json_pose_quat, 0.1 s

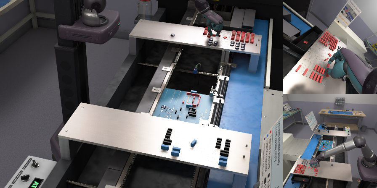R 673 112 264, 3 -1 -100, 100 -2 3, 5, tips 15 32 124, 16 61 125, 6 44 66, -10 41 59, -21 41 54. Base. Camera 823 -1840 1196, -22 79 -57, 96 27 1
{"arm": {"position": [0.673, 0.112, 0.264], "rotation": [0.012, 0.715, 0.699, 0.007], "gripper": 0.005, "thumb": [0.015, 0.032, 0.124], "index": [0.016, 0.061, 0.125], "middle": [0.006, 0.044, 0.066], "ring": [-0.010, 0.041, 0.059], "little": [-0.021, 0.041, 0.054]}, "base": [0.000, 0.000, 0.000]}

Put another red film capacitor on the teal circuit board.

{"arm": {"position": [0.672, 0.111, 0.263], "gripper": 0.000, "thumb": [0.016, 0.039, 0.123], "index": [0.017, 0.055, 0.124], "little": [-0.020, 0.040, 0.054]}}
